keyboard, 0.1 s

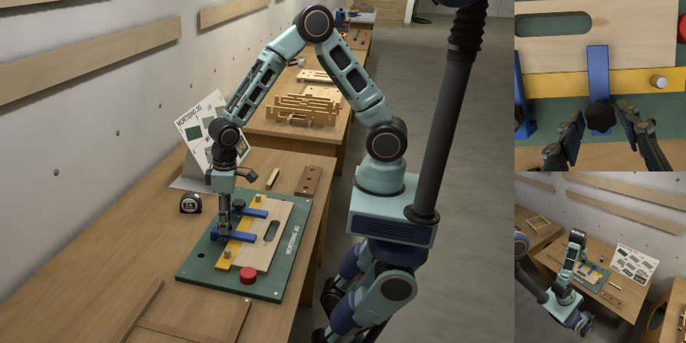R -80 692 989, 0 100 0, -6 0 -100, 48. Base. Camera 1615, 1 47 88, 100 -2 0

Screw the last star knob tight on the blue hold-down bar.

> x35
